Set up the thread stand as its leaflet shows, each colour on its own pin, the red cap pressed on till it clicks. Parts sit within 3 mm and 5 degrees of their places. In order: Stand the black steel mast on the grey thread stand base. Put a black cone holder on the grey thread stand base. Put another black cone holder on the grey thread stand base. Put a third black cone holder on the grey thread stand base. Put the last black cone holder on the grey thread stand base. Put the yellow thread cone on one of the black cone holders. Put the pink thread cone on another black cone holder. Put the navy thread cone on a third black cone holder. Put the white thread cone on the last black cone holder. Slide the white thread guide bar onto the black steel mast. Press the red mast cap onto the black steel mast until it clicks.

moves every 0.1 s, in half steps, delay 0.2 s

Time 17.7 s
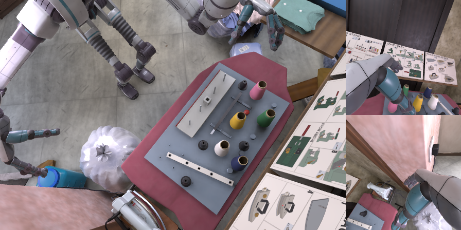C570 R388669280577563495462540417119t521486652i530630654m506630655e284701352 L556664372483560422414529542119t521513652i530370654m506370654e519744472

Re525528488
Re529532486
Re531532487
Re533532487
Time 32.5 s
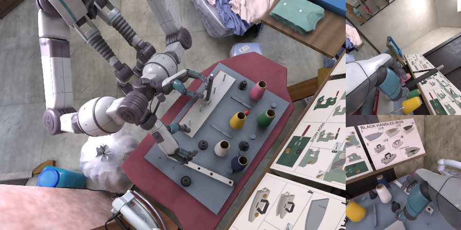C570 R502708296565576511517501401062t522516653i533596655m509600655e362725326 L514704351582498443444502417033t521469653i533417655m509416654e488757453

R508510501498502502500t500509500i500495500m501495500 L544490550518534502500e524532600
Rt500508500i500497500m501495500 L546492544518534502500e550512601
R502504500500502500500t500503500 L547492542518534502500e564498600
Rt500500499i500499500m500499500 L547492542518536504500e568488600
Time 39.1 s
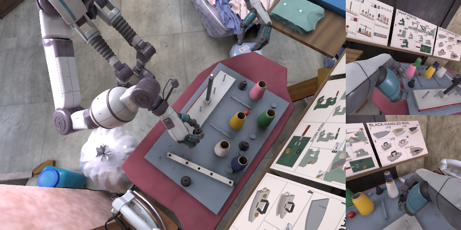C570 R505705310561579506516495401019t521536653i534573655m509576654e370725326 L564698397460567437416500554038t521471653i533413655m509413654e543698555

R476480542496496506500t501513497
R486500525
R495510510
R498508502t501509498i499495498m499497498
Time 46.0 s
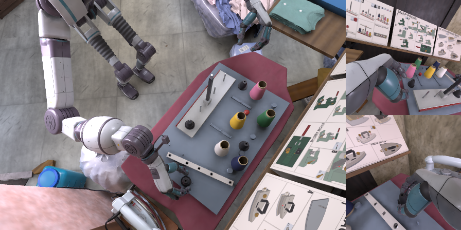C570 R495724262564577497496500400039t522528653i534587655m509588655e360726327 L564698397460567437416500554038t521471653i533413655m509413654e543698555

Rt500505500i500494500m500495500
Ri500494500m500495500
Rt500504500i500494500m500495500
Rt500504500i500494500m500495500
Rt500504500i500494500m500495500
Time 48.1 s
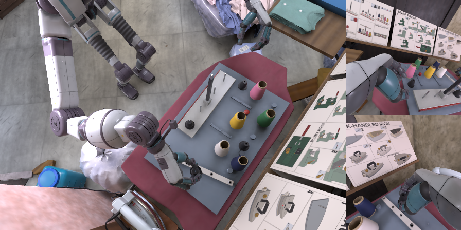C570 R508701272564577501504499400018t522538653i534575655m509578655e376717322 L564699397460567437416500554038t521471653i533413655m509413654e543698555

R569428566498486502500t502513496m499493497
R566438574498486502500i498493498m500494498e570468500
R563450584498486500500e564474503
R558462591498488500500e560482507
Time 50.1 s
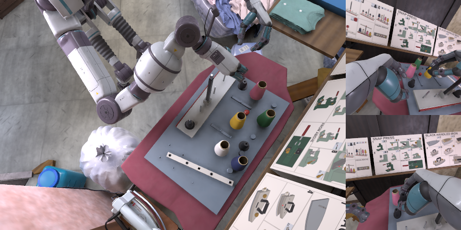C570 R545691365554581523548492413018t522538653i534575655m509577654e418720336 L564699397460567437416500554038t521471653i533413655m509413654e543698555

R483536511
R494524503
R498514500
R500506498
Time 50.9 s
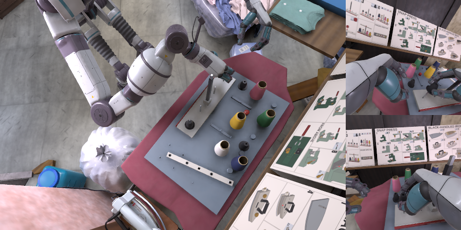C570 R538702370552582525552493415018t522538653i534575655m509577654e411726336 L564699397460567437416500554038t521471653i533413655m509413654e543698555

hold
R500504502496500498500
R502508504490500497500
R501510506
R502510504494500499500
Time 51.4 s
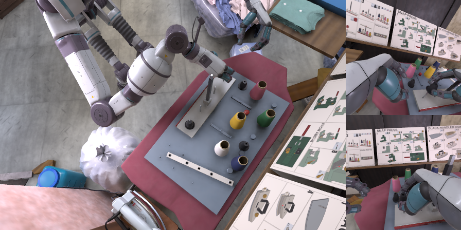C570 R538703370553582522552490415018t522538653i534575655m509577654e411726336 L564699397460567437416500554038t521471653i533413655m509413654e543698555

R500514502498500500500
R500518500
R500528500
R500542500e480518504
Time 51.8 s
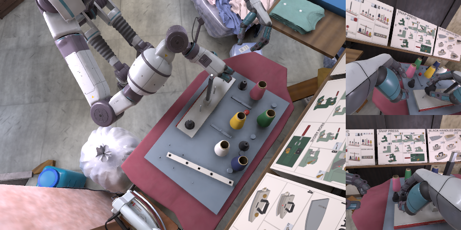C570 R539705371553582520552488415018t522538653i534575655m509577654e410727337 L564699397460567437416500554038t521471653i533413655m509413654e543698555

R500554500e474522504
R500554500e473522506
R500548500
R500534500
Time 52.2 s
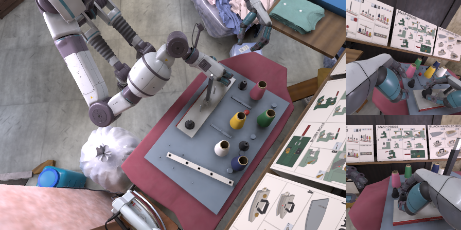C570 R539715371553582520552488415018t522538653i534575655m509577654e406731338 L564699397460567437416500554038t521471653i533413655m509413654e543698555

R500520500
R500508500
hold
hold
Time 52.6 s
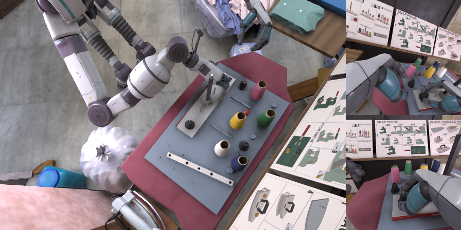C570 R539719371553582521552488415018t522538653i534575655m509577654e403734339 L564699397460567437416500554038t521471653i533413655m509413654e543698555

Rt501506499i499496499m500497499 L497504494502494500500
Rt499500500i500499500m500499500 L495508486504486500500
Rt500499500i500501500m500501500 L492514473506478499500
L491518467508470499500e512520455
Rt500499500i500501500m500501500 L489520461510464499500
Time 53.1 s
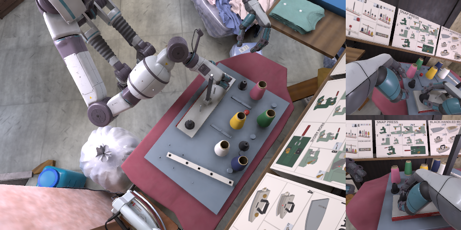C570 R539719371553582520552488415020t522536653i534576655m509578655e403734339 L563700395465568436411499546038t521471653i533413655m509413654e544700551

R500498500i500501500m500501500 L487520459510462497500
R500478500t500495500i500505500m500506500 L487522459510462497500i501500500
R500456500t500491500i500512500m500510500 L487522459510462497500
R492430499t500493500i500509500m500508500e523468486 L489520459512462497500
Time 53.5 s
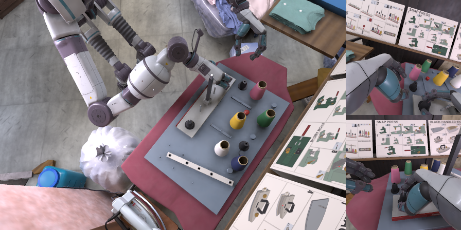C570 R539718371553582521552488415024t522535653i534578655m509580655e404733339 L562704387483573433403498523038t521471653i533413655m509413654e546706538

R478422500t500497500m500504500e520462480 L489520459512462497500
R452416500502502500500e504462474 L489520459510462497500
R426424500504504502500e488470475 L489520461510466497500
R410426498504504502500e476472474 L491514469508474499500
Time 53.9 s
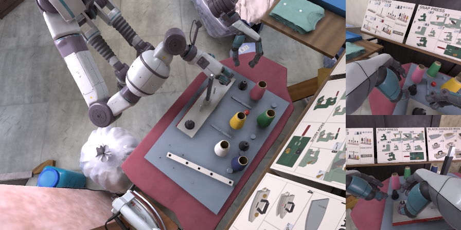C570 R534704371553582521551488415038t522529653i534587655m509588655e407727335 L561709379501577436400498497038t521471653i534413655m509413654e547712519

R404430500504504502500e474474474 L492510479506482499500
R402430498504504502500e474470472 L497506490504488498500
R402432496504506502500e471462467 L499504494
R403434482504506502500e446430445 L500502496502498500500
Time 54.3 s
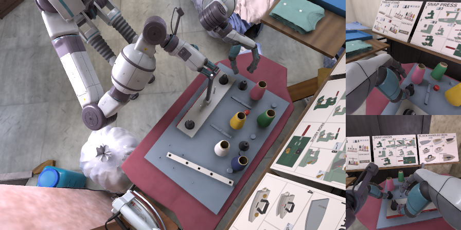C570 R515689370554582521548490413038t522529653i534587655m509588655e402722330 L560711375510579440401500483038t521471653i534413655m509413654e547714507

R406438470504504504500e414396426 L498502498502498500500
R410442446506504504500e382380424
R416448429506506504500e376408445
R427460411506506503500e382450470
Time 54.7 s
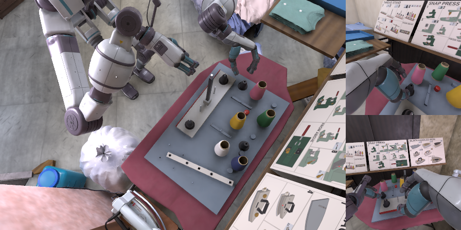C570 R497677365554582521545493411038t522529653i534587655m509588655e386705318 L560711374511580441402500481038t521471653i534413655m509413654e547714505

R440472403506504503500e391476487
R453484392506504503500e398486495
R464488386506506503500e406486498
R471494389e421490503
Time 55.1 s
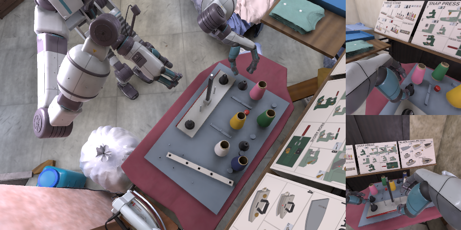C570 R484670346553582522542497409038t522529653i534587655m509588655e364697314 L560711374511580441402500481038t521471653i534413655m509413654e547714505

R477496396502504500500
R483500418502504500500
R489500443
R495500469
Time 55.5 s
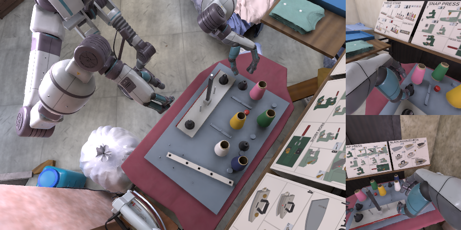C570 R479669326553582523540500408038t522529653i534587655m509588655e350696315 L560711374511580441402500481038t521471653i534413655m509413654e547714505

R498500482500502500500
R499500492
R501500494
R500500498
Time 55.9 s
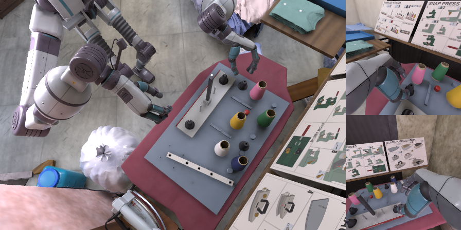C570 R478669321553582522539500408038t522529653i534587655m509588655e348695315 L560711374511580441402500481038t521471653i534413655m509413654e547714505

hold
hold
L503512490
L506528478
L507544468e493514485
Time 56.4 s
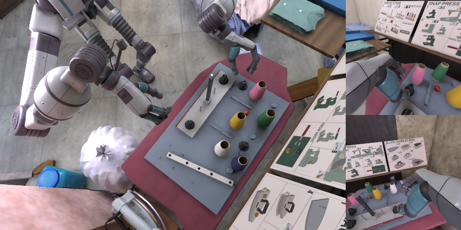C570 R478669321553582522538500408038t522529653i534587655m509588655e348695315 L560712374511580441402500481038t521471653i534413655m509413654e547715505

L507548466
L507540470
L504532476
L503516486
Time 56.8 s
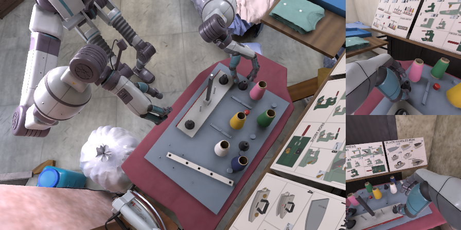C570 R478669320553582522538500408038t522529653i534587655m509588655e348695315 L561721367511580441402500481038t521471653i534413655m509413654e545718501

L501506494
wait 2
Lt500497500i500504500m500503500
Lt500495500i500505500m500505500
Li500505500
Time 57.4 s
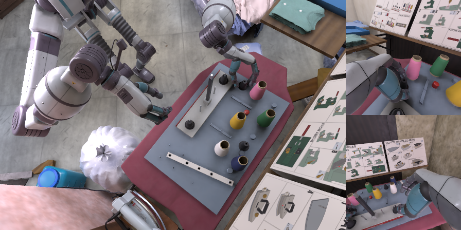C570 R478669321553582522538500408038t522529653i534587655m509588655e348695315 L562723366511580441402500481038t521471653i534413655m509413654e544719500

Lt500496500i500506500m501505500
Lt500496500i500505500m501505500
Li500506500m500505500
Lt500496500i500506500m500499500
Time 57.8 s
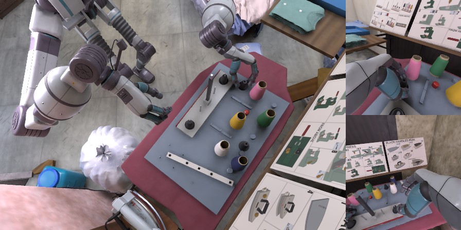C570 R478669321553582522538500408038t522529653i534587655m509588655e348695315 L562723366511580441402500481027t521466653i534419655m509418654e544719500

Lt500501500i500506500
Lt500498499i499502499m500502499
Lt501492498i499503498m500505499
Lt501490498m500506499
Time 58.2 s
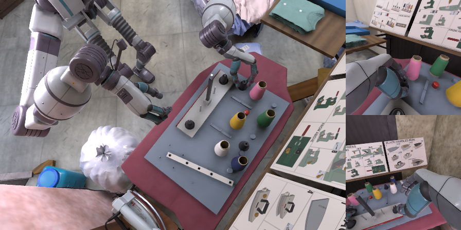C570 R478669321553582522538500408038t522529653i534587655m509588655e348695315 L562723366511580441402500481023t521465653i535424655m509419654e544719500

Lt501492498m500504499
L500492500t501492498i499504499
L500474500t501492498i499506499m499504499
L490454497500506500500e511478491
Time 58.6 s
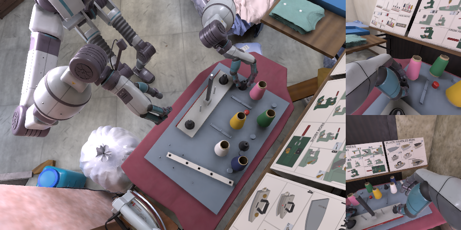C570 R478669321553582522538500408038t522529653i534587655m509588655e348695315 L561722366511580441402500481020t521463653i534423654m509422654e544719500

L469442491502516498500t501491498e515470489
L447442485504526496500i499506498e513470487
L432446478504534494500e511474485
L424450475504538494500t501490498m500504498e509476485
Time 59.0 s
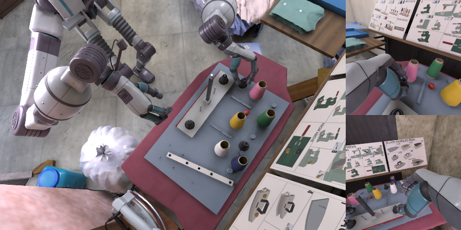C570 R478669321553582522538500408038t522529653i534587655m509588655e349695315 L557713365508580441401501488020t521463653i534424655m509423654e546714498

L420454475504540496500t501488497i499507498m500505498e510476483
L422454475504540496500t501487497e508476481
L428460478504536496500e506478478
L439470481504530496500
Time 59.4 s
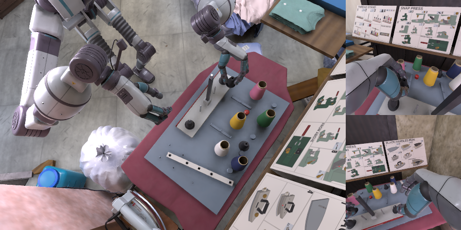C570 R478669321553582522538500408038t522529653i534587655m509588655e349695315 L542704360496582443401505514019t521463653i534424655m509423654e548709494

L457488486502522498500i498508498
L477504492502514500500
L490512497
R500500500 L498510500
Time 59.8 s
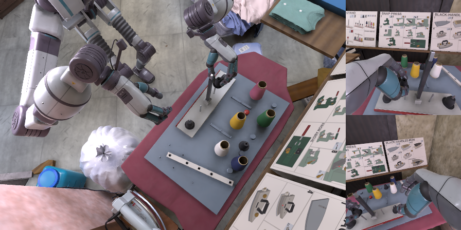C570 R478669320553582522538500408038t522529653i534587655m509588655e348695315 L530699356488584447406507532019t521463653i534424655m509423654e549707491

hold
L500502500
hold
hold
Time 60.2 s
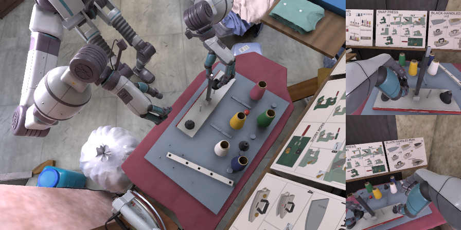C570 R478669321553582522538500408038t522529653i534587655m509588655e348695315 L529701356487584448406506534019t521463653i533424655m509423654e548708492

hold
L502504500494500503500
L502508500489500507500
L504512500489500507500
L502512500492500505500
L500512500
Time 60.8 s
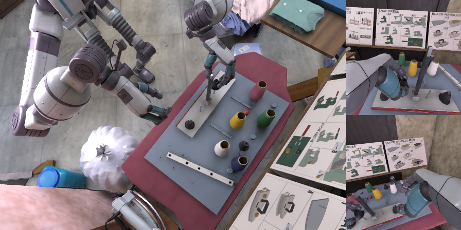C570 R478669320553582522538500408038t522529653i534587655m509588655e348695315 L530702356484581444406505533019t521463653i533424655m509423654e547711494

L500514500
L500526500e499508512
L500542500e495514516
L500554500e490522519
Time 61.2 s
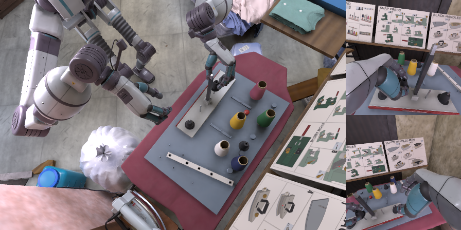C570 R478669320553582522538500408038t522529653i534587655m509588655e348695315 L530704356483580442406504533019t521463653i533424655m509423654e547713496

L500554500e488526519
L500550500e490524517
L500538500
L500524500
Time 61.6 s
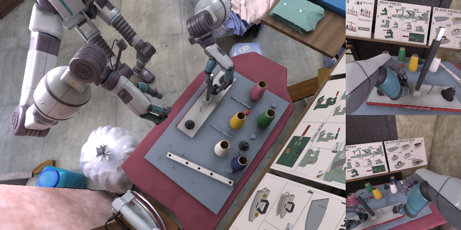C570 R478669321553582522538500408038t522529653i534587655m509588655e348695315 L530715356483580442406504533019t521463653i533424655m509423654e545718500

hold
hold
hold
R519510494498496504500 Lt501494499i500504499m500503499
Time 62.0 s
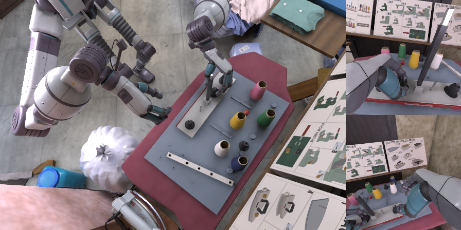C570 R478669321553582522538500408038t522529653i534587655m509588655e348695315 L530719356483580442406504533019t521463653i533424655m509423654e544719501

R541520487494490505500 Lt499500500i500501500m500501500
R568532482489484509500 Lt500501500i500499500m500499500
R584540475487480513500
R595544472485476515500 Lt500501500i500499500m500498500
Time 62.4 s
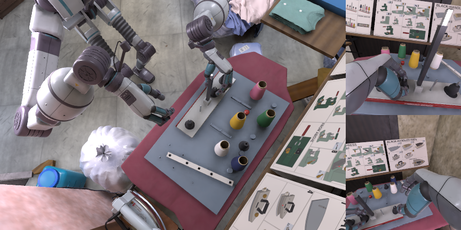C570 R483672319550584522543499410038t522529653i534587655m509588655e355697314 L530719356483580442406504533021t521464653i534423655m509422654e544719501

R601548471485474517500e587500497 L500498502i500498500
R603548471483474517500e586496499 L503482510t500505500i499494500m500495500
R603548471483474515500e588494504 L508464519t500508500i500489499m500492500
R603548473483474515500 L514446529t500506500i500492499
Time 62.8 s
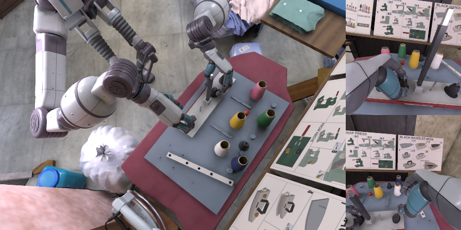C570 R501681313536591521558496419038t522529653i534587655m509588655e373697314 L530719356483580442406504533024t521465653i534421655m509421654e544719501

R601548473483474515500 L519440536500502500500
R603548473483474515500 L538440545500508500500e520458548
R603548473481474514500 L558446553502512502500e522452568
R603550473481474514500 L575452561502516502500e517450584
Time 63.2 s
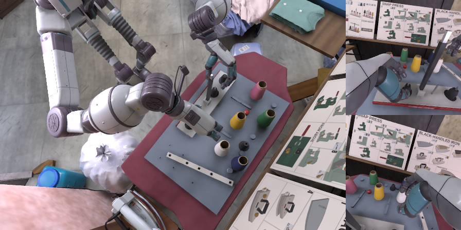C570 R521691307521596517573496431038t522529653i534587655m509588655e391695316 L533708362483580442406504534039t521472653i534413654m509413654e547713507

R603548473483476515500 L585460561502518502500e510454589
R597546472483476513500 L591464562502518502500e506454589
R588544475485478513500 L591466562502518502500e503458581
R570534480487484509500 L591466562502520502500e502458572
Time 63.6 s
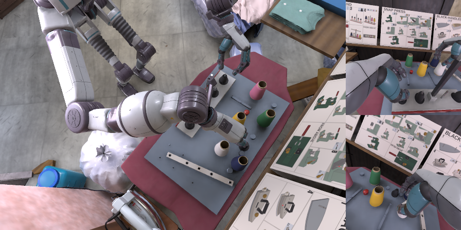C570 R541701301508599509584498446038t522529653i534587655m509588655e411691320 L548699374476580446410503544039t521472653i534412654m509413654e550703523

R549522486490488505500 L589466560500520502500
R529514492 L585466558500518500500
R515506493496496500500 L574470552500516500500
R508504497498498500500 L557478539502512500500
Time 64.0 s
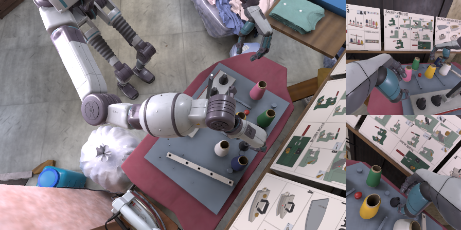C570 R553708297500600501590501457038t522529653i534587655m509588655e423688325 L565692386467580450417501556039t521472653i534412654m509413654e550696535

R504502498 L540486526502508502500
L523492514
L513494509500502500500
L506498504
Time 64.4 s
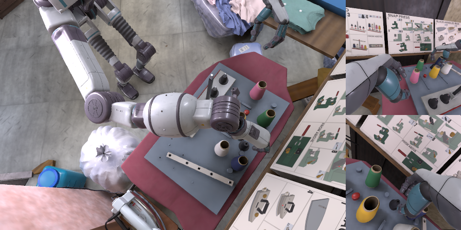C570 R555709297500600500591500458038t522529653i534587655m509588655e424688325 L576688394463581454422500562039t521472653i534412654m509413654e550693538

L504498502
hold
hold
hold
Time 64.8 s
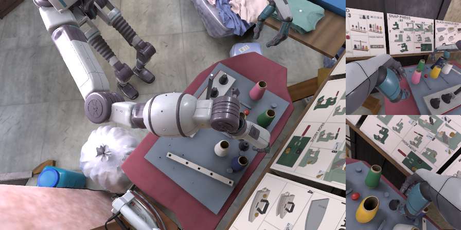C570 R555709297500600500591500457038t522529653i534587655m509588655e424688325 L577687395463581454422500563039t521472653i534412654m509413654e550693539

R500516502
R500534502
R500554502
R502560500
R502556502
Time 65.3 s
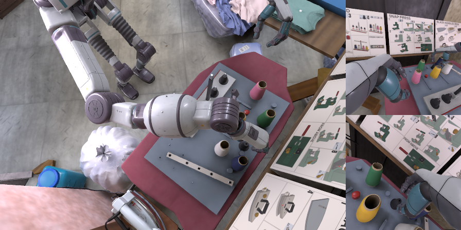C570 R555714297500600500590500457038t522529653i534587655m509588655e423691326 L577687395463581454422500563039t521472653i534412654m509413654e550693539

R500540500e492514501
R500522500
hold
hold
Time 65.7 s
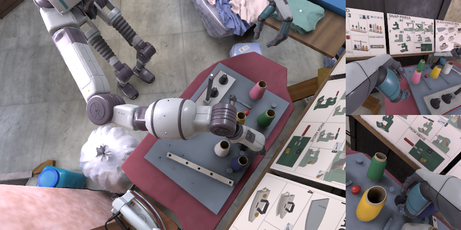C570 R555723297500600500590500457038t522529653i534587655m509588655e422694326 L577687395463581454422500563039t521472653i534412654m509413654e550693539

hold
R500500500t500502500i500497500m500498500
Rt500506500i500494500m500495500
Ri500494500m500495500
Ri500494500m500495500
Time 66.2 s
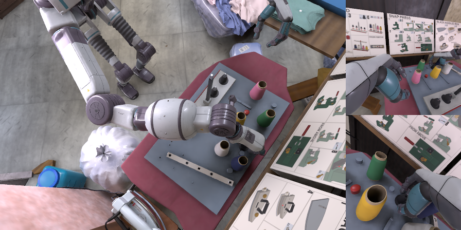C570 R555723297500600500591500457034t522531653i534585655m509586655e422694326 L577687395463581454422500563039t521472653i534412654m509413654e550693539

Rt500503500i500494500m500495500
Rt499503500i500494500m500495500
Ri500493500m500495500
Rt500499500i500498500m500494500
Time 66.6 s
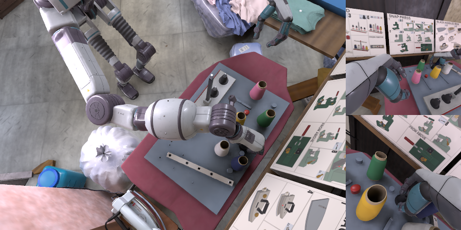C570 R555723297500600500591500457023t522535653i534578655m509580655e422694326 L577687395463581454422500563039t521472653i534412654m509413654e550693539

Rm500494500
Rt501503499i499496499m500499499
Rt501510498i499493498m500499498
Rt500511498
